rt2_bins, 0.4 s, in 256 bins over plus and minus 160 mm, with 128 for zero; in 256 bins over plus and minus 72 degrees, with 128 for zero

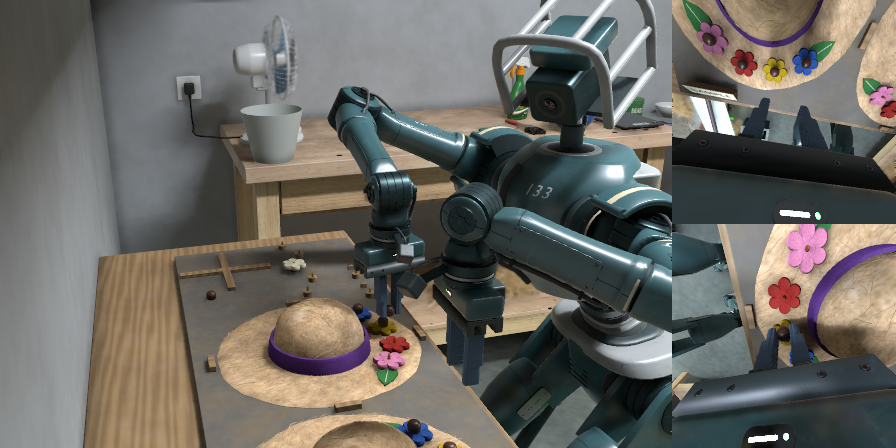R 359 5 71, 0 0 -100, 99 17 0, 17. L 374 321 140, 0 -1 -100, -3 -100 1, 40. Base. Camera 756 1083 639, -26 -90 -34, -96 28 -2

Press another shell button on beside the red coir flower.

0 129 145 123 128 128 128 235 128 128 128 128 128 128 162 128 128 128
